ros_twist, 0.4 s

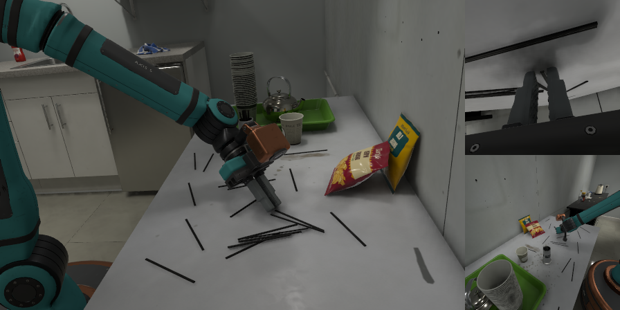R 576 244 16, 66 -26 -71, 37 93 0, 12. Camera 857 -414 431, -44 81 -38, 89 44 -11

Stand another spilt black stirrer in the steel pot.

twist: {linear: {x: 0.034, y: -0.014, z: 0.000}, angular: {x: 0.00, y: 0.00, z: 0.00}}
gripper: {position: 0.012}
